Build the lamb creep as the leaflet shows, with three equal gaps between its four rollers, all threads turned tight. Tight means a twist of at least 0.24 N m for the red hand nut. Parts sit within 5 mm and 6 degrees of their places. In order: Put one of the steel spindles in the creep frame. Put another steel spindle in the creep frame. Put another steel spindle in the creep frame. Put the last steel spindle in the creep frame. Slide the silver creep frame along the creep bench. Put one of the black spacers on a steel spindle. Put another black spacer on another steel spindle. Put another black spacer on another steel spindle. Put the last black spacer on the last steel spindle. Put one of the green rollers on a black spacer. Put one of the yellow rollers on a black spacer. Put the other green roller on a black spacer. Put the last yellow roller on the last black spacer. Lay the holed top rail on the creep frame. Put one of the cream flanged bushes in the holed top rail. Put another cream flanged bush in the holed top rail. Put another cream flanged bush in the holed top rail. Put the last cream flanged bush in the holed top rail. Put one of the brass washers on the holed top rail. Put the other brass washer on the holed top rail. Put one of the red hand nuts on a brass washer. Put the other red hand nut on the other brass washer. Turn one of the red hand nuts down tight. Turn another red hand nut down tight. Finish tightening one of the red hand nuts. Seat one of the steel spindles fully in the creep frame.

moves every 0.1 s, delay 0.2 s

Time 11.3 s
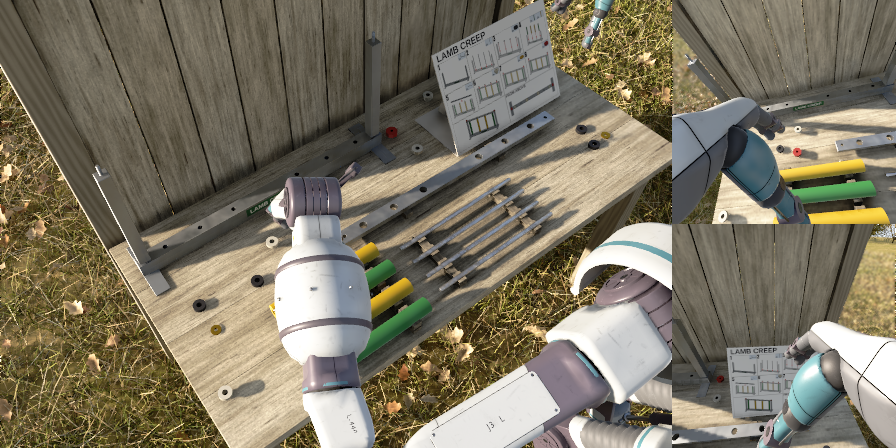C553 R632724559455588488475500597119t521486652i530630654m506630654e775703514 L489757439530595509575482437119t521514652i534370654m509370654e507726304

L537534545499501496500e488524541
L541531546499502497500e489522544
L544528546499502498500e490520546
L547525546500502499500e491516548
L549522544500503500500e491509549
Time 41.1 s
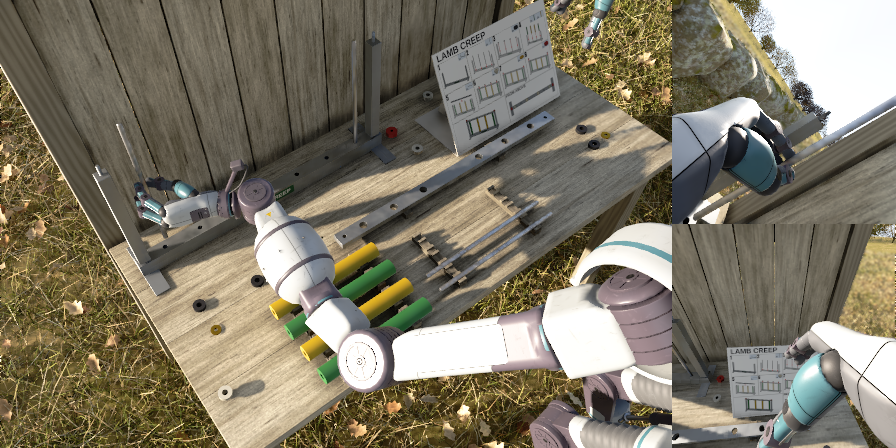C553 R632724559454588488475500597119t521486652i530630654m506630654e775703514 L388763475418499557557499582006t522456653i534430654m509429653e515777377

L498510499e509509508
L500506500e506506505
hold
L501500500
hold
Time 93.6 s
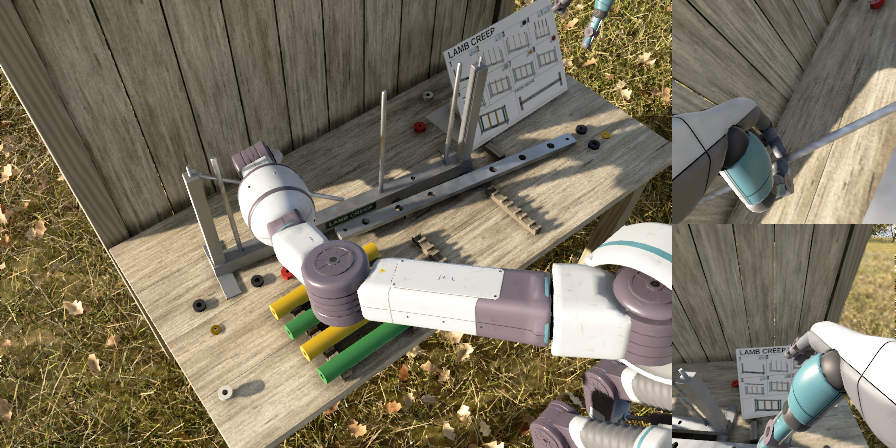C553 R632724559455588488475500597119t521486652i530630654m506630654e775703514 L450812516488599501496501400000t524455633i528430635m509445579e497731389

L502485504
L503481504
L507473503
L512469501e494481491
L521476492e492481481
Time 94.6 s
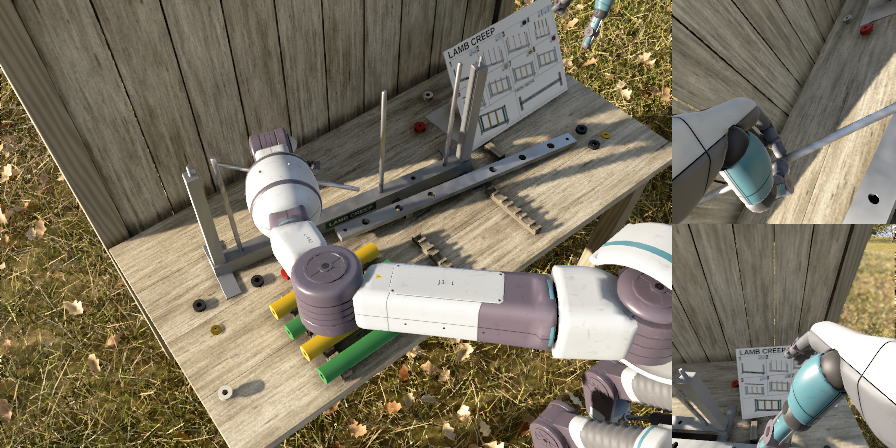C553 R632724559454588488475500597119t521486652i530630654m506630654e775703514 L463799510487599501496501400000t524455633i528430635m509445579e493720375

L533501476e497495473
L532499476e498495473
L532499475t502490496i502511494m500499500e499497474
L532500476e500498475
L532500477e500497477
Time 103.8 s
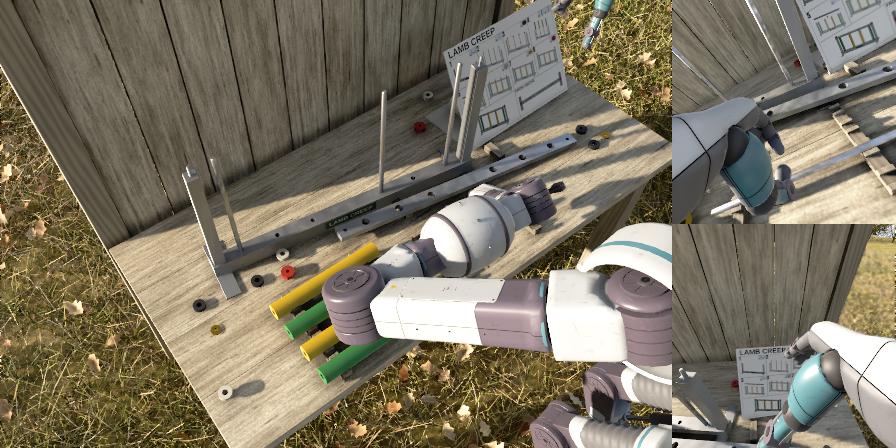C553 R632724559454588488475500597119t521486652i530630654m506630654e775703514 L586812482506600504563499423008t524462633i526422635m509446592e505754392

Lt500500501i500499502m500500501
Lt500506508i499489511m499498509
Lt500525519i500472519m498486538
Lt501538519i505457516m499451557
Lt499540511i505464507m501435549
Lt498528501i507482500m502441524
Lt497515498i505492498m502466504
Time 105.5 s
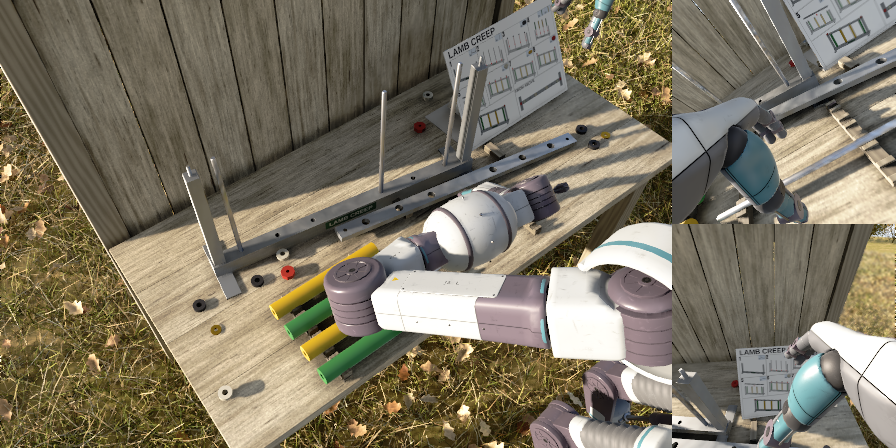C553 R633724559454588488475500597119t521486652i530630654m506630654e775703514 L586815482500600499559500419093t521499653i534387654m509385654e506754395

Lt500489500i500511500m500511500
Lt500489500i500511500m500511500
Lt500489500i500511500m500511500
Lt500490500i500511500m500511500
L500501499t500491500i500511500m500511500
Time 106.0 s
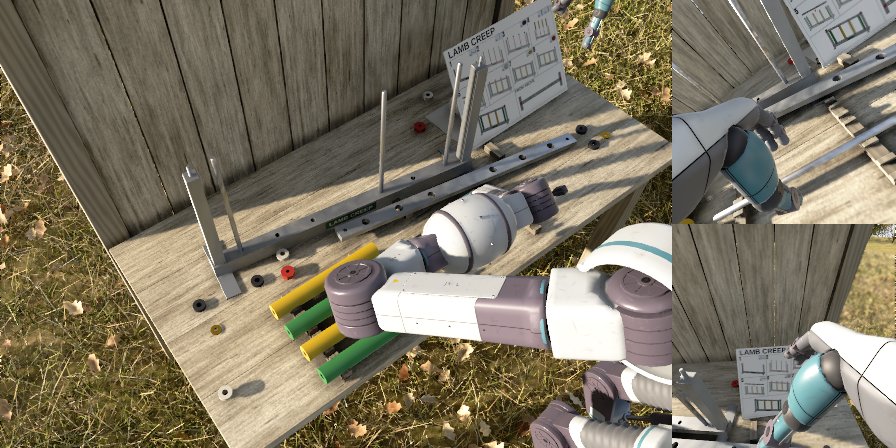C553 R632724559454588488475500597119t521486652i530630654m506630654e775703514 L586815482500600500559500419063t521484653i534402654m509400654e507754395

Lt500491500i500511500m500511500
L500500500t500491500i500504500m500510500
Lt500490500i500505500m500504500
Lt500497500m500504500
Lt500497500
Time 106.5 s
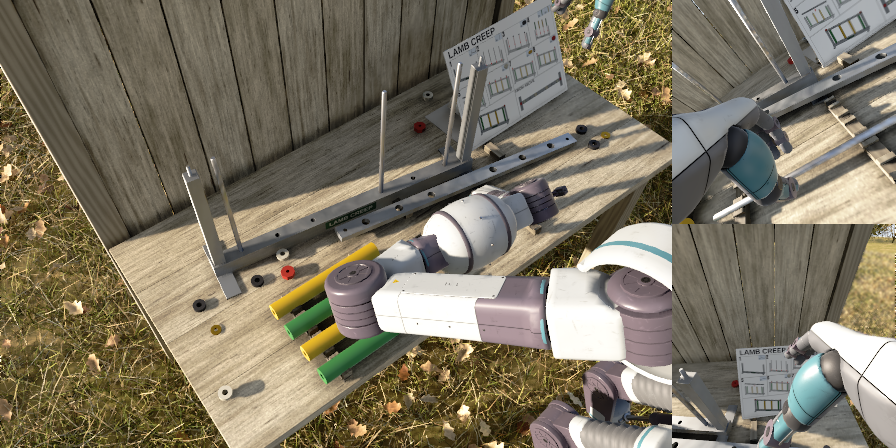C553 R632724559454588488475500597119t521486652i530630654m506630654e775703514 L586815482500600500559500419034t521470653i534416654m509417654e506754395

Lt500498500
Lt500498500
Lt500496499i500502500m500502500
Lt500499500i500500501m500499500
Li500500501m500499500
Li500499500
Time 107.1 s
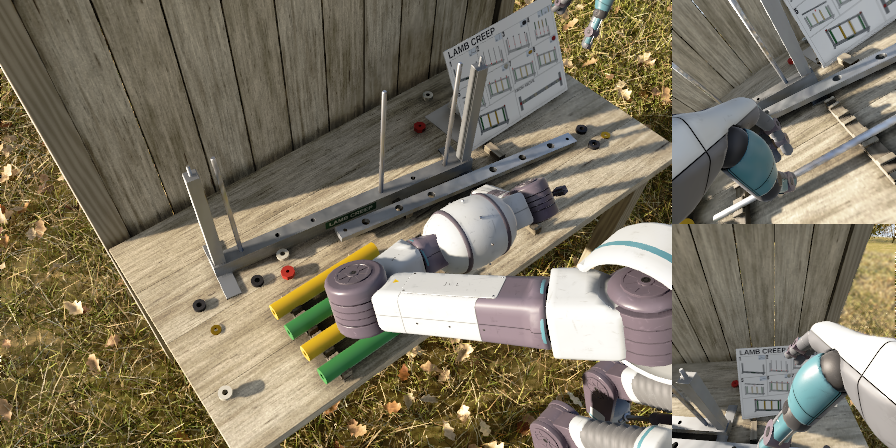C553 R632724559454588488475500597119t521486652i530630654m506630654e775703514 L586815482500600500559500419024t521464653i534420655m509420654e507754395

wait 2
L501505500
L501512500
L501521499500501500500e503507498
L501527499e503508498
L502523499
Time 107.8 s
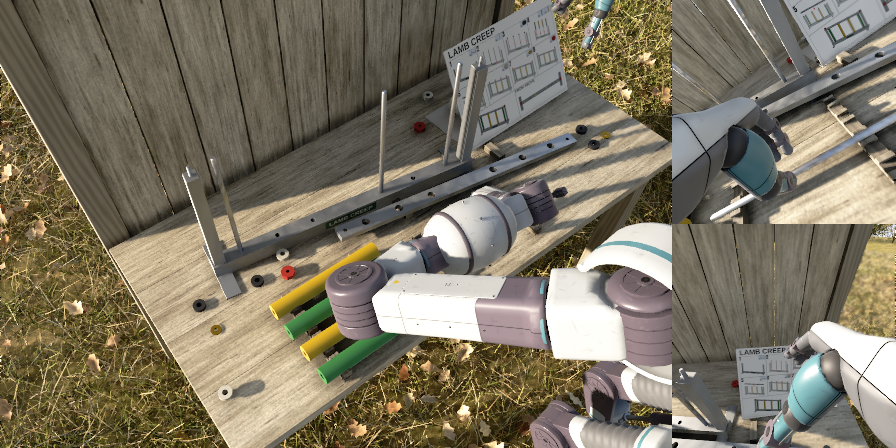C553 R632724559454588488475500597119t521486652i530630654m506630654e775703514 L587818482500600500559500419026t521465653i534419655m509419654e507756395

L502515499500501500500
L500507500
L500504500
hold
hold
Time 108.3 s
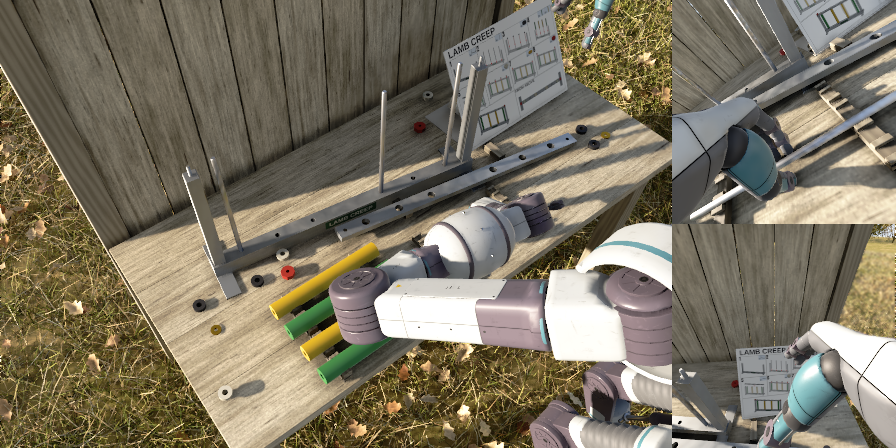C553 R632724559454588488475500597119t521486652i530630654m506630654e775703514 L587826482500600499558500418026t521465653i534419655m509419654e508759394

L500498500t500499500i500501500m500501500
L501495500t500495500i500505500m500504500
L501495500t500495500
Lt500495500i500505500m500505500
L500499500t500495500i500506500m500505500
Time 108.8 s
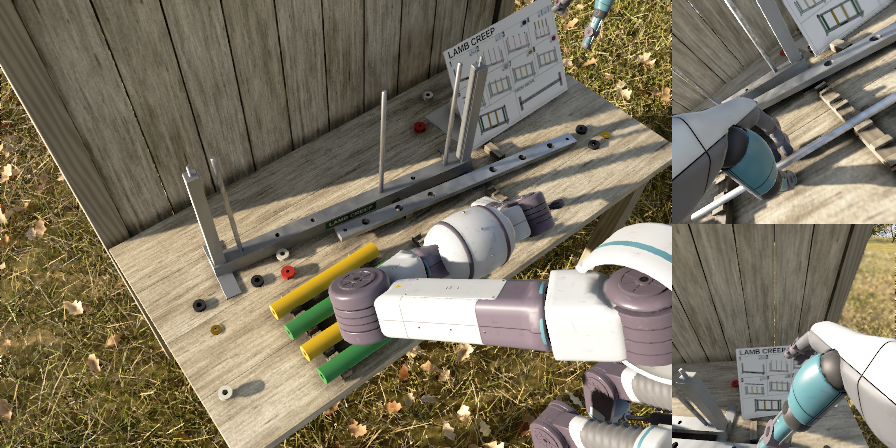C553 R632724559455588488475500597119t521486652i530630654m506630654e775703514 L587825482500600499558500418019t521461653i534423655m509422654e508758394

Lt500496500i500505500m500505500
Lt500496500i500506500m500505500
Lt500495500i500501500m500505500
Lt500498499i500503499m500500499
Lt500494498i499504499m500501499
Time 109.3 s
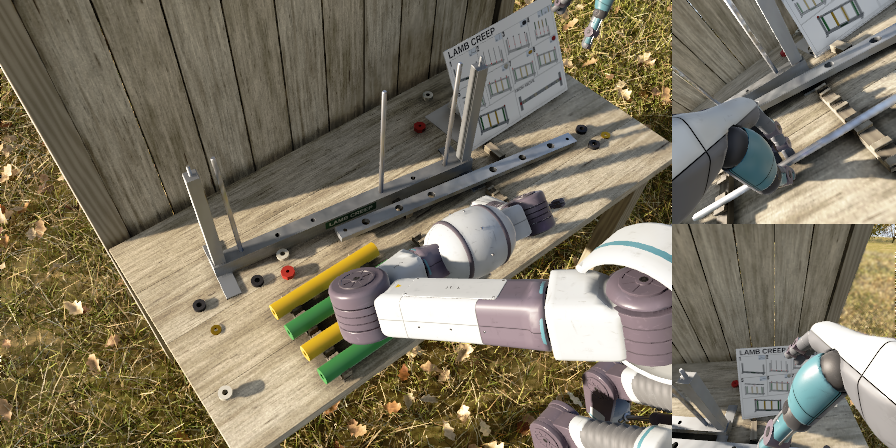C553 R632724559454588488475500597119t521486652i530630654m506630654e775703514 L587825482500600499558500418009t521457654i534428655m509428655e508758394

Lt501491497i499506498m500503498
Lt501490497
Lt501489496i499506497m500504498
L500498500t502483494i498509497m499507497
L500495500t502481493i498510496m499508496
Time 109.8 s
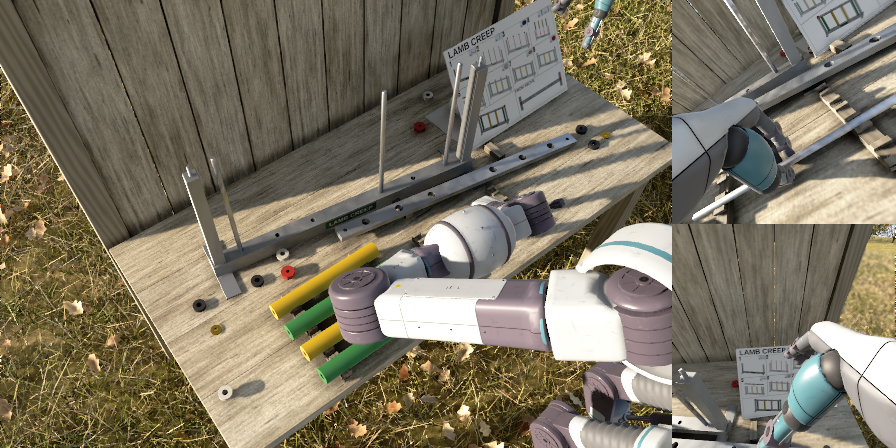C553 R632724559454588488475500597119t521486652i530630654m506630654e775703514 L587825482500600499558500418007t522456653i534428655m509428654e508758394

L499484501e497491502
L497472502501499500500i498511496e494485503
L487457505504498498500e488478493
L475450509507497496500e482475479
L462453514511495494500e479475464
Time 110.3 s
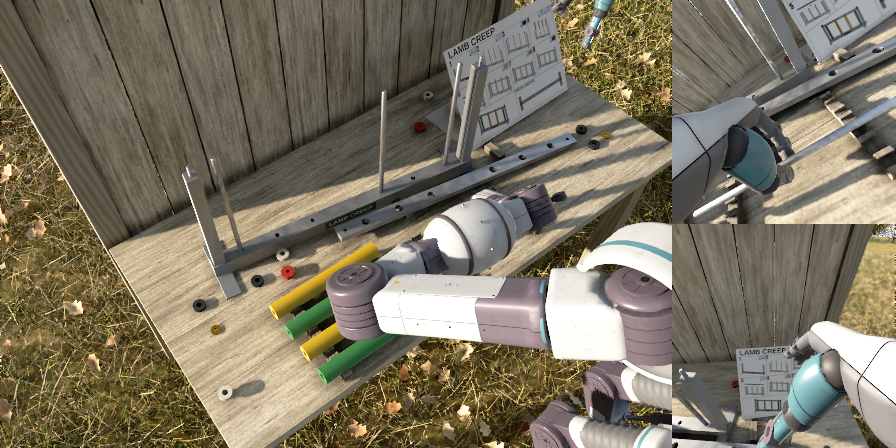C553 R633724560454588488475500597119t521486652i530630654m506630654e775703514 L584812484501600503559502419006t521455653i534429655m509428654e506753394

L453461517514493492500e481479455
L448467518515492491500e484482450
L447468519516492491500e487485451
L447469520516492491500e491488455
L447471519517492492500e494491458
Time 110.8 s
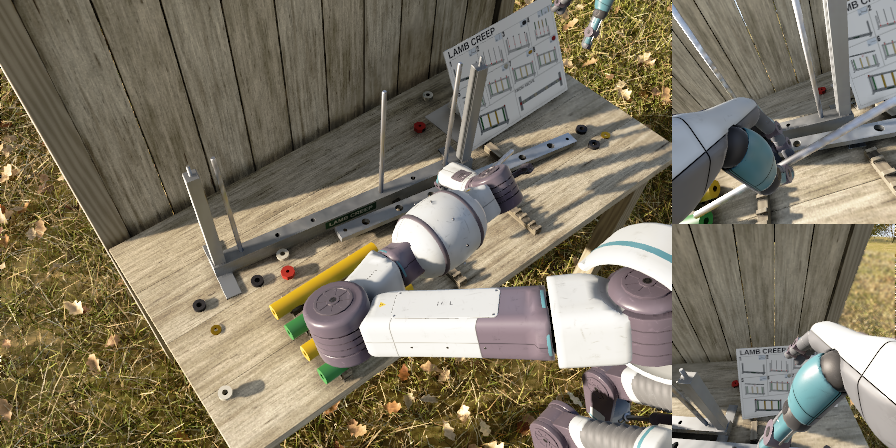C553 R632724559454588488475500597119t521486652i530630654m506630654e775703514 L560793494514595528570511429006t521455653i534429655m509428654e497742372

L446470516518491491500e496491458
L445471513518491490500e498495459
L444472508519490490500e501499459
L445473502521490489500e504501458
L447475495522489489500e506503456
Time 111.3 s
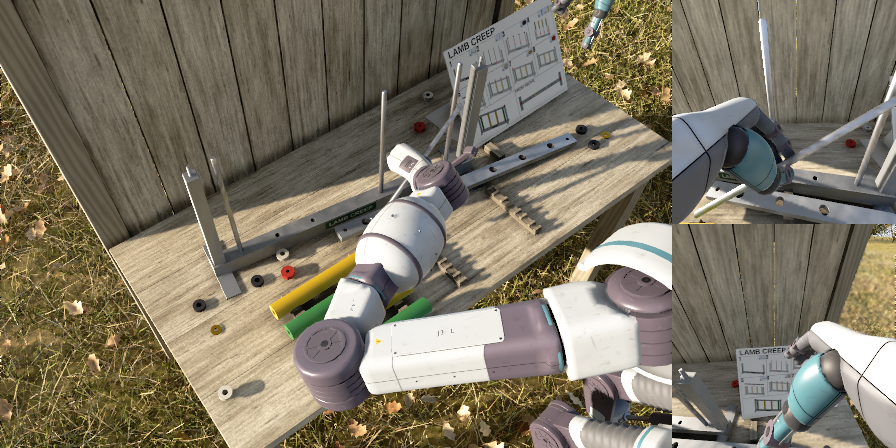C553 R632724559454588488475500597119t521486652i530630654m506630654e775703514 L536779502521580555581517444006t521455653i534429654m509428654e496739352

L451479488522489489500e508506456
L455483480522489489500e511509456
L460486473521490488500e513508456
L464490466521490488500e515507454
L468492463520490489500e516506457
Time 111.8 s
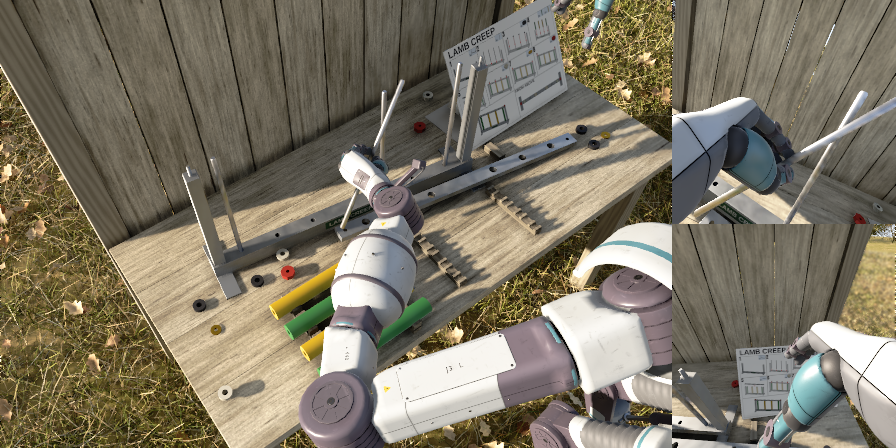C553 R632724559454588488475500597119t521486652i530630654m506630654e775703514 L509766494521545587594515469006t521455653i534429654m509428654e500741328

L478495471516492492500e512504470
L487496482510495495500
L491498489507496496500
L492498491506496497500
L492499490506496497500e509513490
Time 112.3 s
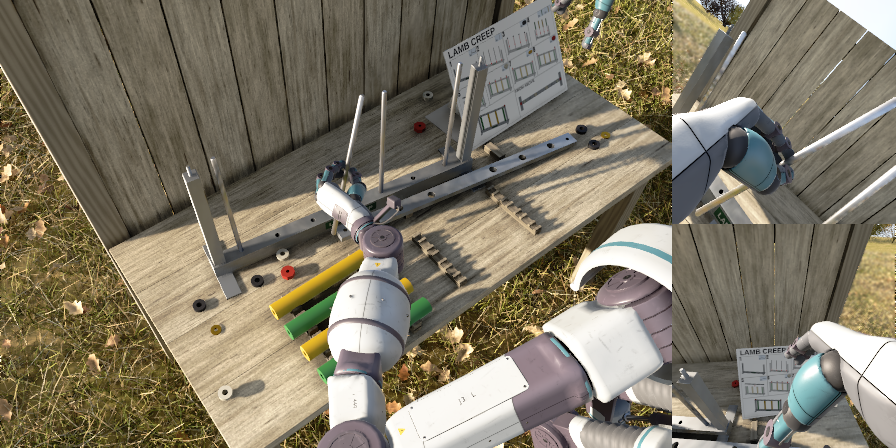C553 R632724559454588488475500597119t521486652i530630654m506630654e775703514 L499763482515523596598509482006t521455653i534430654m509428654e506742314

L491497489506497497500e514522488
L489499489507497496500e518531487
L481498495509496495500e523545495
L471500502512494494500e528559504
L467501509512494494500t504481494i498509497e529562515
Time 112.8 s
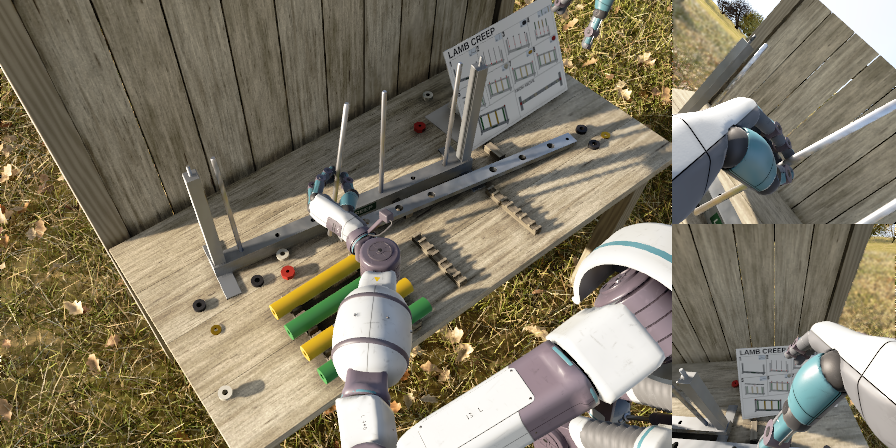C553 R632724559454588488475500597119t521486652i530630654m506630654e775703514 L492761478510509599599504489006t521455653i534430654m509428654e513755309

L472503519507495496500e523555527
L479502526503497498500e516544533
L487502524e511532530
L494500516e508520520
L498499507e504510510
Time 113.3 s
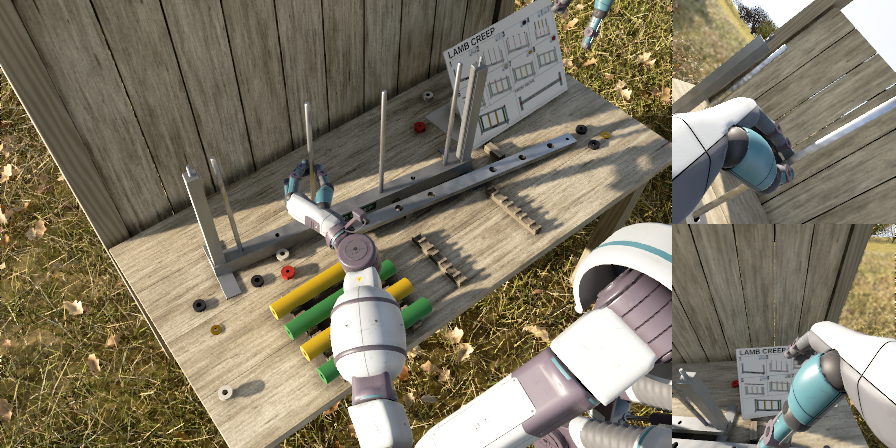C553 R632724560455588488475500597119t521486652i530630654m506630654e775703514 L480762488506500600600500494006t521455653i533429655m509428654e523779321

Le501503504
hold
hold
hold
hold
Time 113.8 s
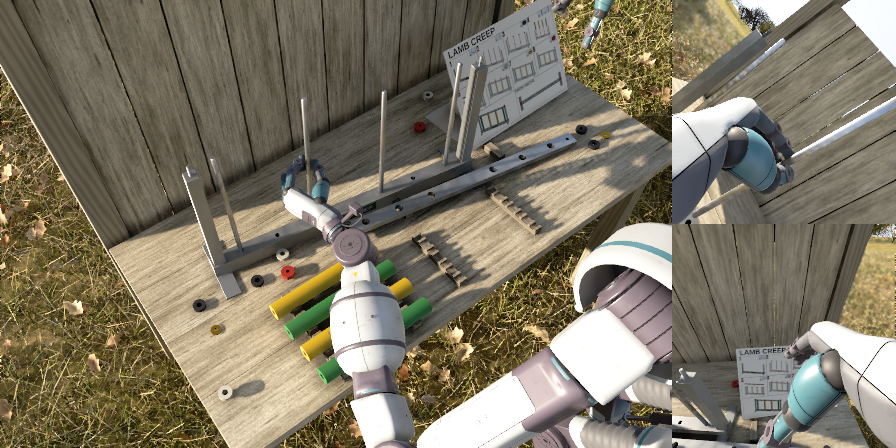C553 R632724559455588488475500597119t521486652i530630654m506630654e775703514 L479762489505500600600500495006t521455653i533429655m509428654e524781323

L501499500
hold
L501499500
hold
hold
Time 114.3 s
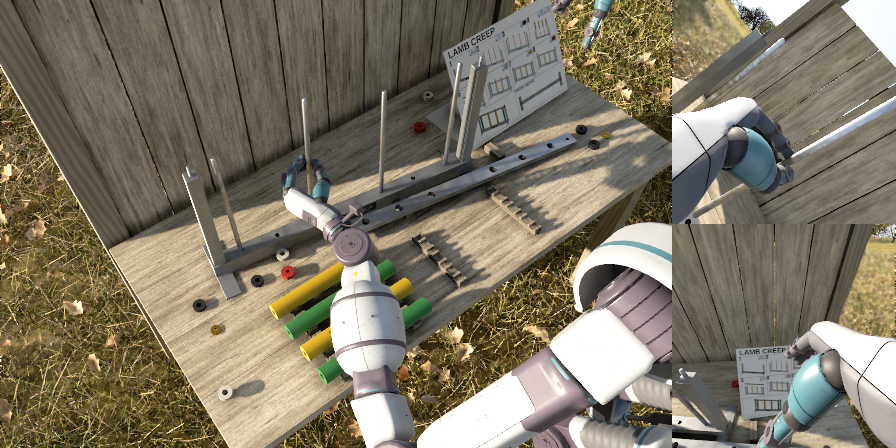C553 R632724559455588488475500597119t521486652i530630654m506630654e775703514 L480762489505500600600500495006t521455653i533429655m509428654e524782323

L499505504501500499500e506510506
L497511508501500498500e512518511
L497515508500500498500e514520512
L498512505e512516509
L499510502500500499500e510513505
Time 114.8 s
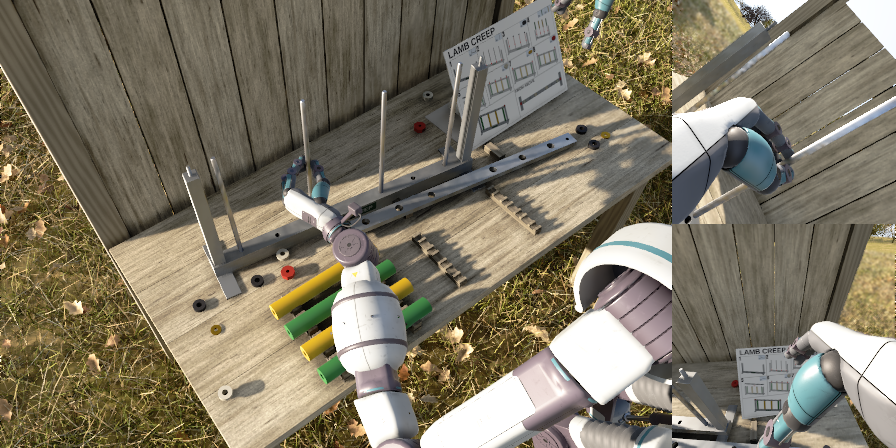C553 R632724559455588488475500597119t521486652i530630654m506630654e775703514 L479766492506499600600498494006t521455653i533429655m509428654e528787327

L500505500e509510504
L500501500
hold
L500500500
hold
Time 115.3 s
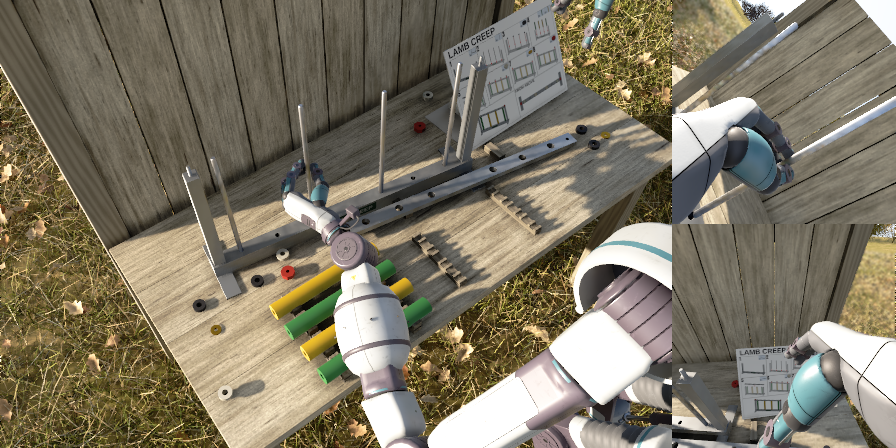C553 R632724559455588488475500597119t521486652i530630654m506630654e775703514 L479769492506499600600497494006t521455653i533429655m509428654e532791329

hold
hold
L500499499
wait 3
L500500500
L500501499e504505501
L500502499e507508502
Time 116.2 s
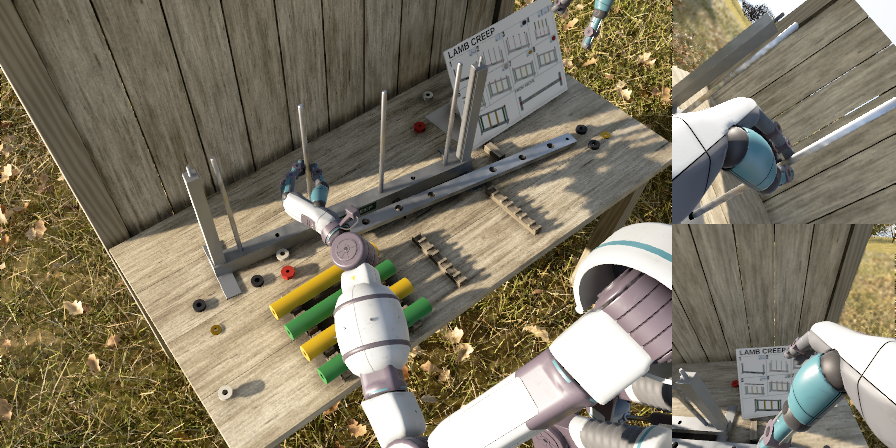C553 R632724559455588488475500597119t521486652i530630654m506630654e775703514 L478769492506499600600497494006t521455653i533429655m509428654e532791328

L501503499e508508502
L500502500e507506502
L500502501
L499502501
L499502502
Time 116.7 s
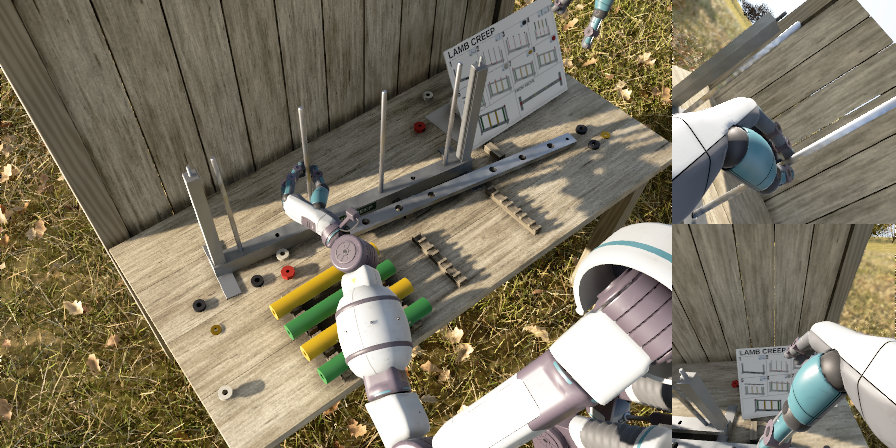C553 R632724559454588488475500597119t521486652i530630654m506630654e775703514 L478770492506499600600497494006t521455653i533429655m509428654e535794329

L499502502
L499501502
L500502501
L501503500
L501505499
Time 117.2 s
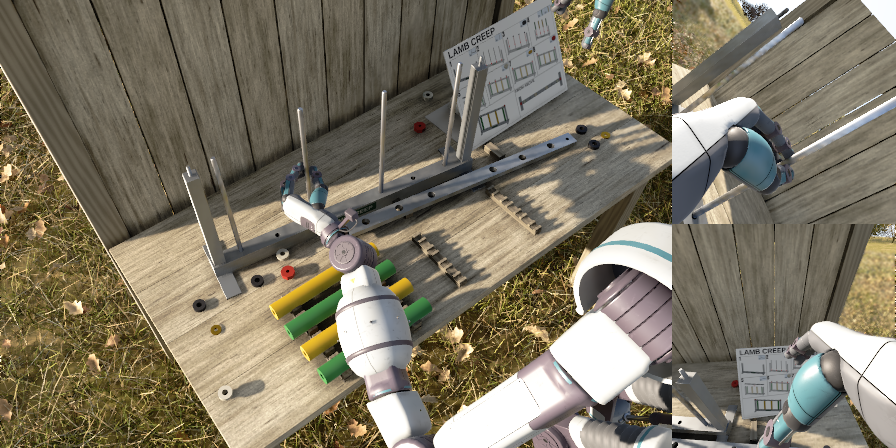C553 R632724559455588488475500597119t521486652i530630654m506630654e775703514 L478772493506499600600497494006t521455653i533429655m509428654e535795330

L501505499
L501505500
L500504500
L500504500
L500505499
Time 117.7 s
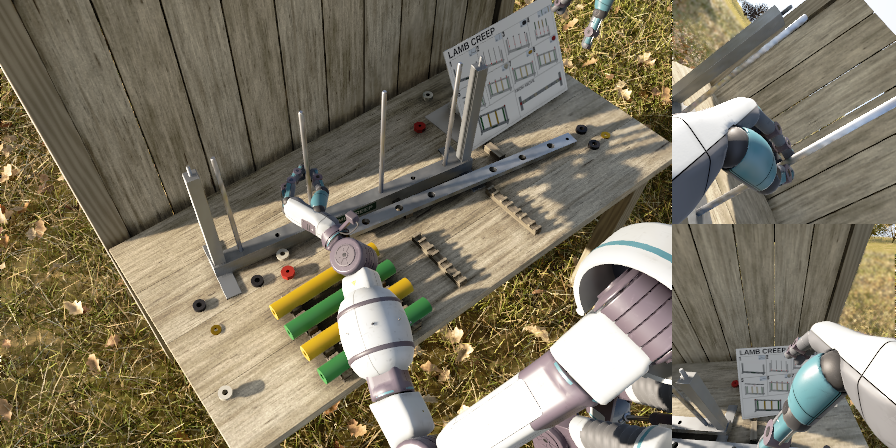C553 R632724559455588488475500597119t521486652i530630654m506630654e775703514 L478774493506499600600497494006t521455653i533429655m509428654e537797331

L501505500t505481493i499510496
L500505500
L500504500
L500505500
L501504500
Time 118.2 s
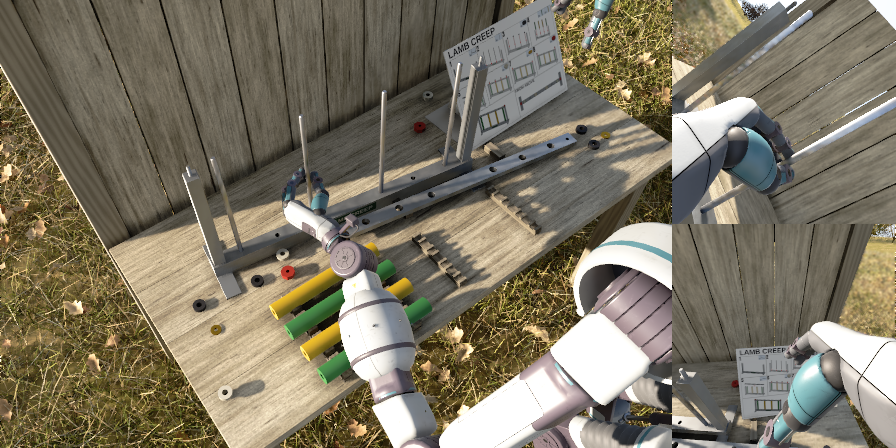C553 R632724559455588488475500597119t521486652i530630654m506630654e775703514 L478777493506499600600497494006t522455653i534429654m509428654e539799331

L501504500
L500504500
L500505500
L500505500
L500505500e500500499
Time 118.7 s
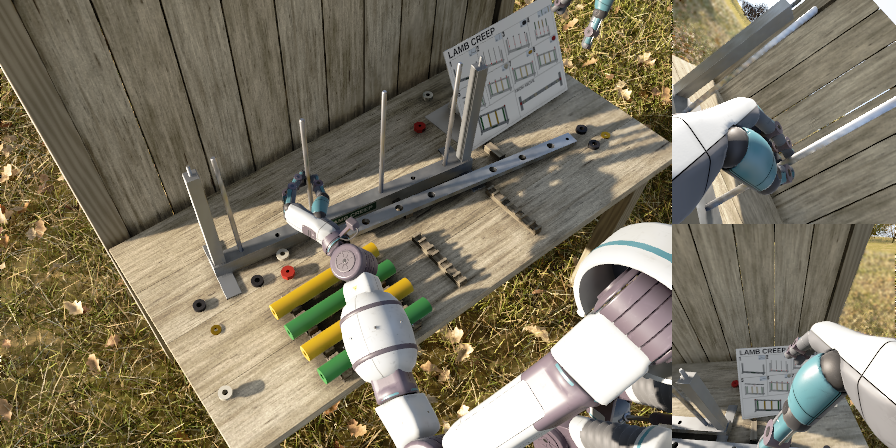C553 R632724559455588488475500597119t521486652i530630654m506630654e775703514 L478780493506499600600498494006t522455653i534429654m509428654e541800332

L500503500e499500499
Le500500499
L501502500499500500500
hold
hold
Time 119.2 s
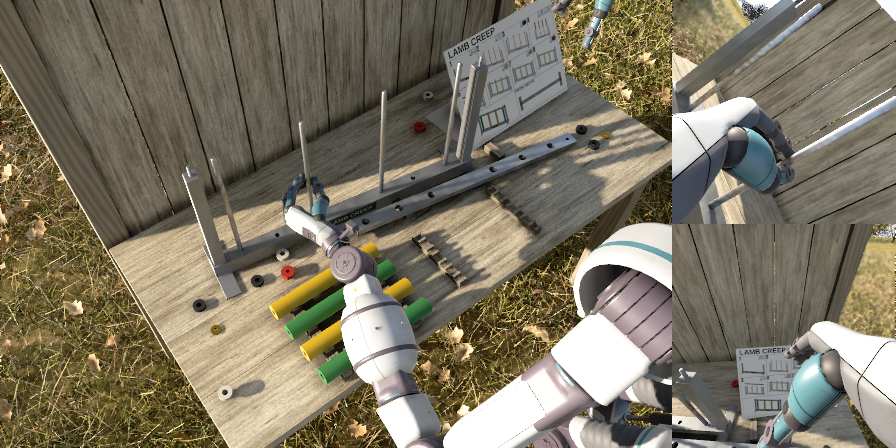C553 R632724559454588488475500597119t521486652i530630654m506630654e775703514 L478781493506498600600498494006t522455653i534429654m509428654e541800331

L499500500
hold
L500500500
hold
L500499500
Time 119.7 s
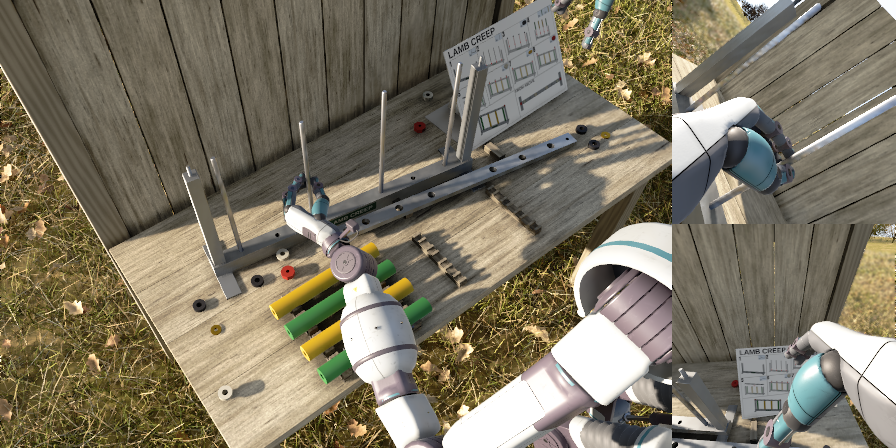C553 R632724559455588488475500597119t521486652i530630654m506630654e775703514 L478781493506499600600498494006t522455653i534429654m509428654e541800331

hold
hold
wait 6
R497507500t500502501i500498501m500497500 L500501500t502489497i498506498m500505499
R494515499500499501500t500506501i500494501m500494500 L500502500t500498500i500501500m500501500
R489525498499498502500t500509501i500491501m500491500 Lt500501500i500499500m500499500
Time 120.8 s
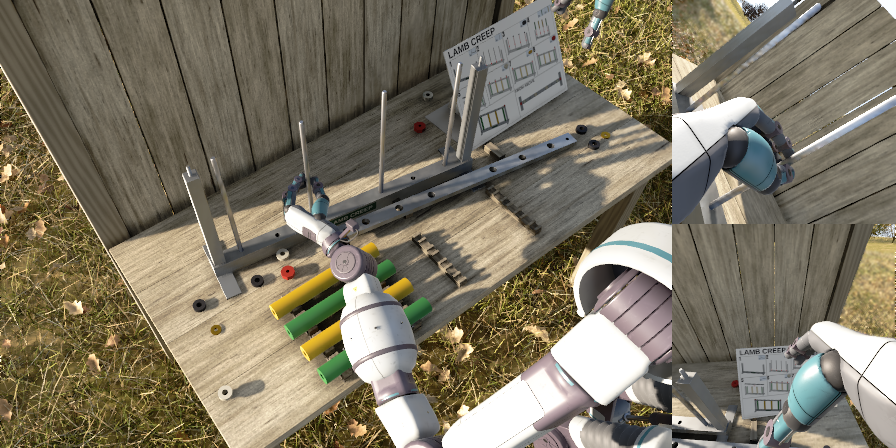C553 R632724559454588488475500597119t521487652i530629654m506630654e775703515 L478781493506499600600498494006t522455653i534429654m509428654e541800331

R487531499499498502500t500510501i500490500m500489500 L500502499
R485535499499498502500t500510500i500490500m500489500 Lt500500499i500499499m500499499
R485535498500498503500t500511500i500490500m500489500 L500501498t500500499i500499500m500499500
R485535498500498503500t500511500i500490500m500489500 L500500494t500504500i500496500m500496500
R485534498499499503500t500511500i500489500m500489500 L500500487t500509500i500491500m500492500
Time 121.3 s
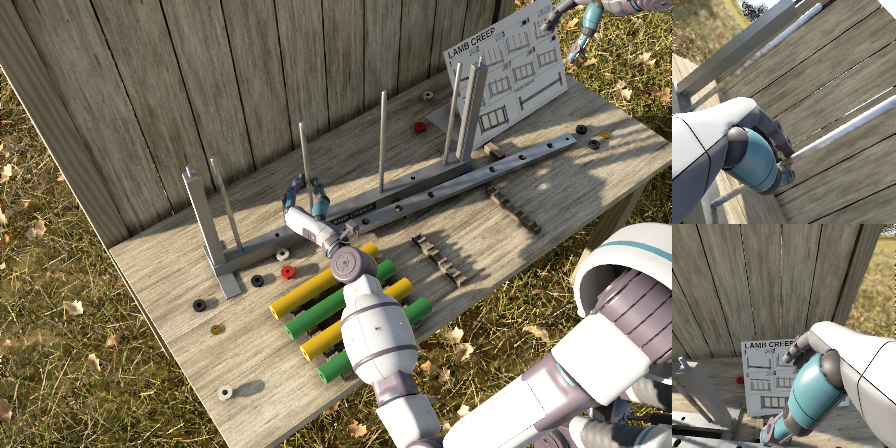C553 R626738559453587485472501596095t522500653i530615655m506616654e772705516 L478782493505499600600498495010t522457653i534427654m509426654e541800331

R485534498499499502500t500511500i500489500m500489500 L499500481t499511500i500489500m500489500
R485534498500498502500t500510500i500489500m500489500 L498500476t499512500i499488500m500488500e511502482
R485534498500498502500t500510500i500489500m500489500 L496501473499499500500i499492500e510499478
R485535498499498503500t500509500i500495500m500495500 L491503470497498500500e503492475
R485535499499498503500t500502500i500495500m500495500e488504509 L476507467492494499500i500498500e488478471
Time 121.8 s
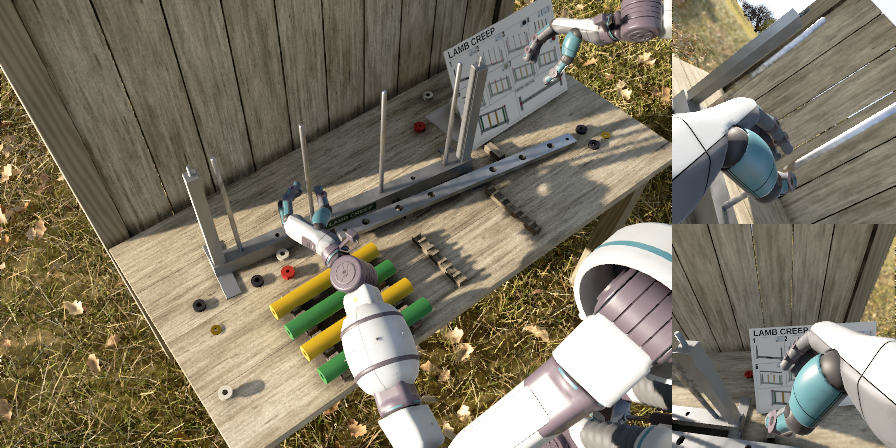C553 R618756557450585483468500595061t522516653i530598655m506599655e768709520 L478782484505500600600498495036t521470653i534414654m509413654e544800322

R485535499t500502500m500497500 L462515465487490498500e476467472
R485533498500499502500t500499500i500499500m500499500 L453517464483487498500e469460476
R485535498499498502500t500511498i500493498m500497499 L451519465481487497500t500501500e469460482
R485535499499498503500t500501500i500499500m500499500 L451518467481487497500e470462489
R485535499500498503500t500503500i500498500 L452518468481486498500e472465494
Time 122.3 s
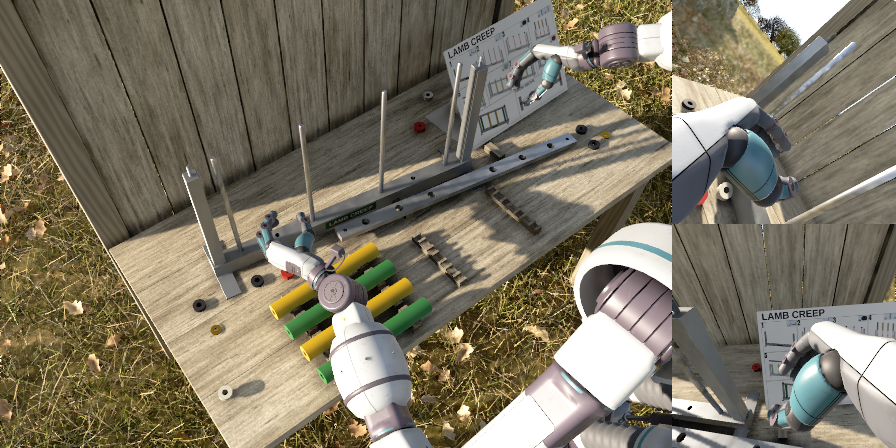C553 R610774556447582480465500594050t522522653i530592655m506592654e761712526 L461789466490520598599495511041t521473653i534411654m509411654e534784309

R485535498500498503500t500497501i500503501 L451518468481486498500e475469500
R485534498t500499500 L452517470481487497500e479476505
R482532497499499502500 L458514481484489498500e483487514
R479529495499499502500 L466511495488492498500e486497522
R479520494500499502500 L478506507494495499500e491504523
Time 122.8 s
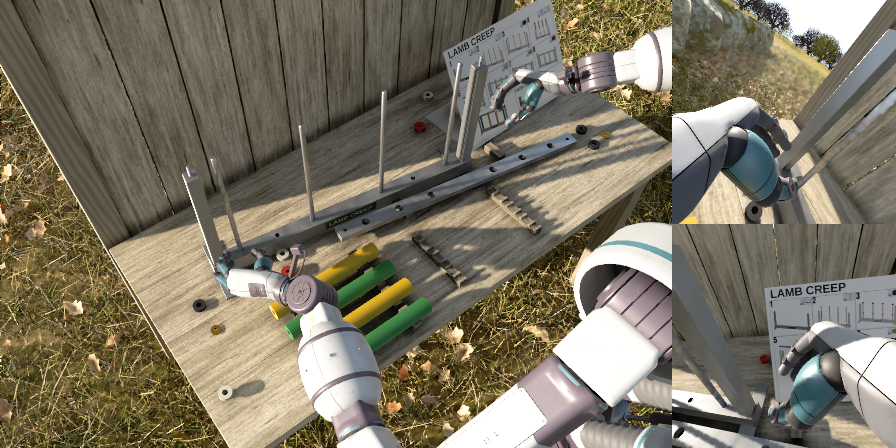C553 R601794555444580477462500592046t522525653i530591655m506591654e752719531 L433801448470552580593498536042t521473653i534411654m509411654e522771310

R482513495500499501500 L488502512
R486506495 L496501509
R490501496
R495500497
hold
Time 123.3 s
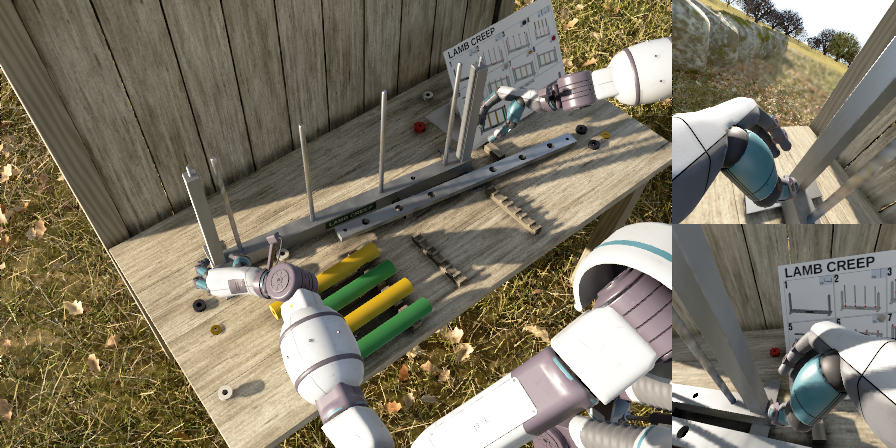C553 R592800552443578475460500592046t521525653i530591655m506591654e744724534 L426803451467556576592499540042t521473653i534411654m509411654e520772318

L500500501499500500500
hold
L500500500500500500500
R499500500 L500501500
R495500498 L498500504
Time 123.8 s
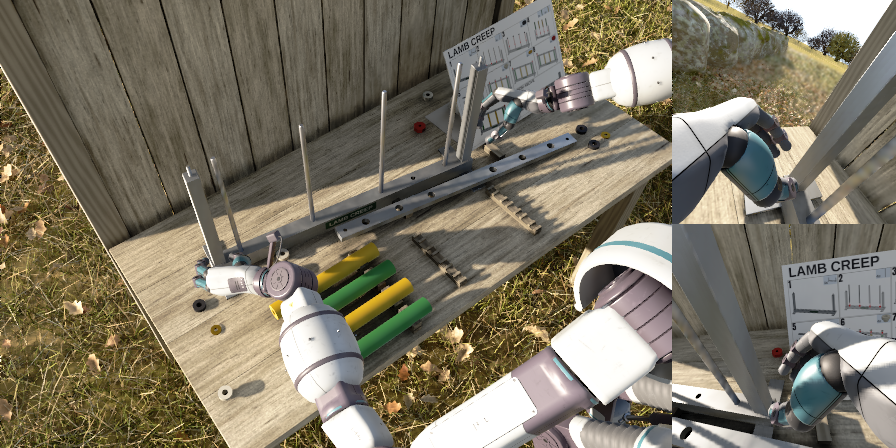C553 R592800552443578475460500592046t521525653i530591655m506591654e743724534 L426802452467557575592500540042t521473653i534411654m509411654e520772318

R490500495 L496499510
R484500492 L493500517
R480500490 L491500521
R481500491 L491499520
R485501493 L493498516e496502517
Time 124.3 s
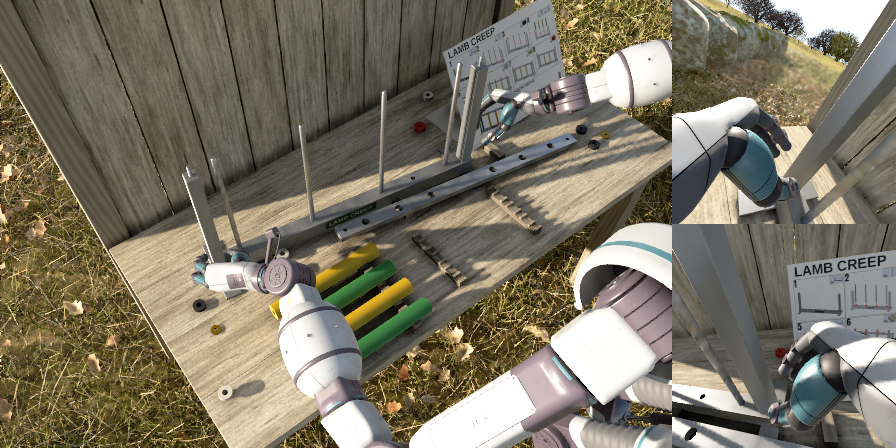C553 R586800548443578475460500592046t521525653i530591655m506591654e738727536 L423802458467557576592499540042t521473653i534411654m509411654e519775325

R490500494 L496499511
R493499496 L498499507
hold
R499500500
hold
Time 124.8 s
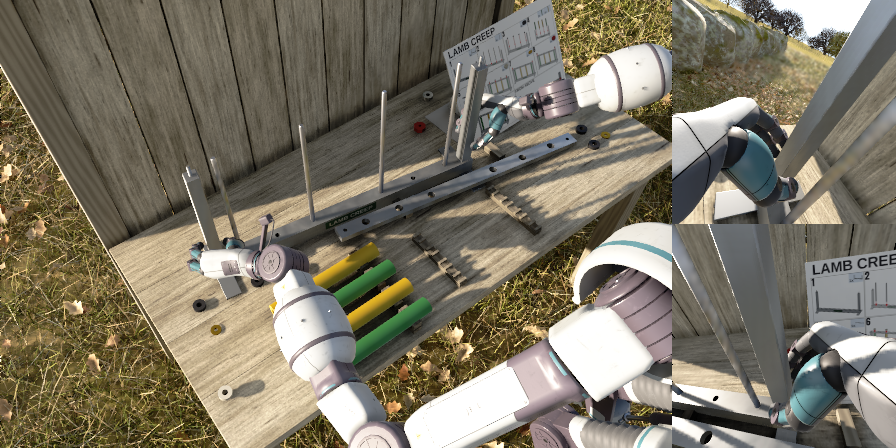C553 R580800546443578475460500592046t521525653i530591655m506591654e734728537 L421802463467557576592500540042t521473653i534411654m509411654e518776331

hold
Rt500502500i500498500m500498500 Lt500499500i500501500
Rt500505500i500495500m500495500 L499500500t500496500i500504500m500504500
Ri500495500
Rt500504500i500495500m500495500 Li500504500
Rt500503500i500495500m500495500 Lt500497500i500504500m500504500
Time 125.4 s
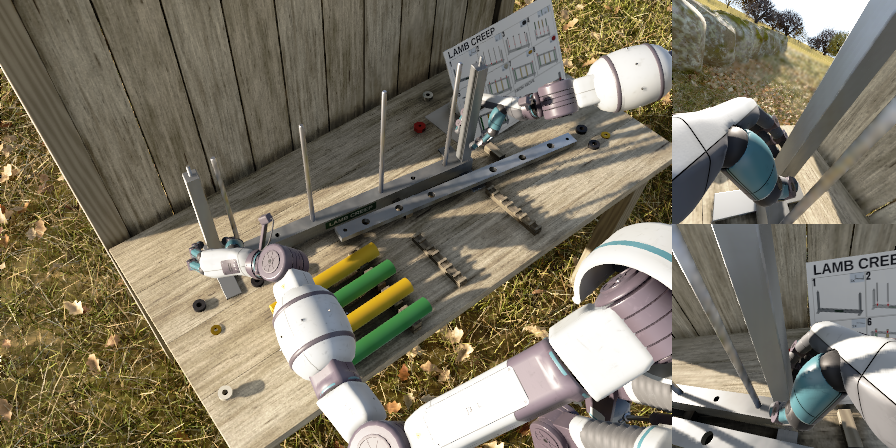C553 R581800546443578475460500592037t522529653i530586655m506587654e734728537 L421802463467557576592500540035t521470653i534414654m509414654e518776331

Rt500503500i500495500m500495500 Li500504500
Rt500503500i500494500m500495500 Lt500497500i500504500m500504500
Rt500504500i500494500m499500500 Lt500497500i500504500m500504500
Rt500504500i500499500m500501500 Lt500501500i500499500
Rt499500500 Li500499500m500504500
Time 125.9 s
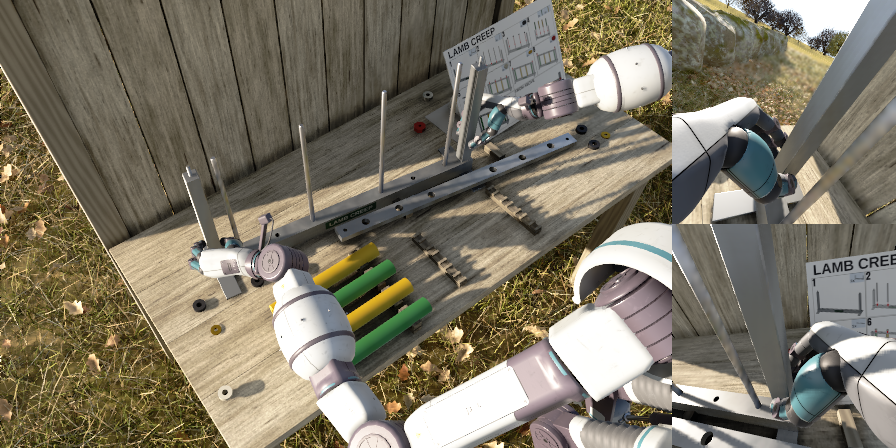C553 R581800546443578475460500592028t522533653i530580655m506583655e734728537 L421802463467557576592500540028t521467653i534419655m509419654e518776331

Rt501513497i500488497m500493498 Lt501493499i499504499m500502499
Rt503528491i500478493m500488496 Lt502477494i499513497m499509496
Rt504539484i499470488m501484494 Lt504463487i498519494m499516493
R500500499 Lt504461485i498520493m499518492
Rt504539484i500471488m501485494 Lt504461485i497521493m499518492
hold
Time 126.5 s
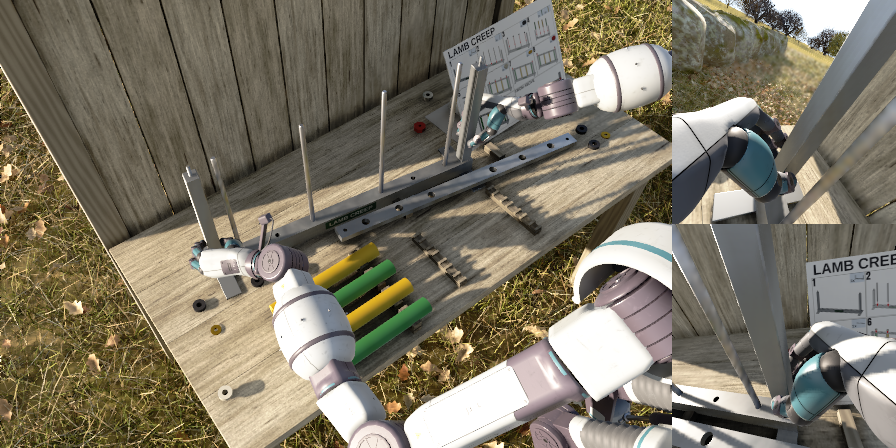C553 R580800546443578475460500592024t521536653i528579655m506581654e734729537 L421802463467557576592500540024t521465652i534420654m509421654e518776331

hold
hold
hold
R497499499 L498500500
R495499499 L495500501
R490500499 L490500501
